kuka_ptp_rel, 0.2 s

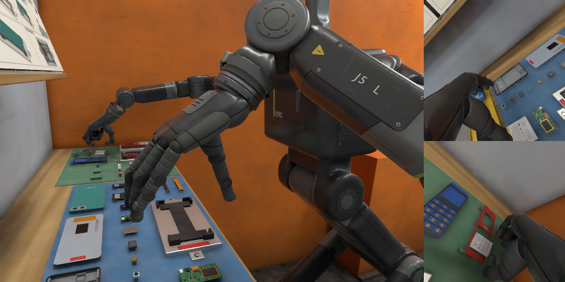R joints 84 64 -88 66 76 -45 9, 594 -536 30, -1 -13 -99, 100 -6 0, 22, tips 17 21 107, 17 73 108, 6 44 74, -10 40 66, -22 39 59. L joints 45 64 -17 127 61 -96 40, 432 318 166, -1 0 -100, -100 0 1, 96, tips 15 12 123, 21 -106 124, 4 -106 125, -13 -107 122, -28 -104 102. Torso joints 247. Base. Camera 503 635 316, -30 -93 -23, -95 30 3

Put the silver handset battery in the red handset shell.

R: PTP_REL {A1 -0.67, A2 -0.45, A3 0.99, A4 -2.05, A5 4.11, A6 0.34, A7 -3.11}
R: GRIP(22.7)
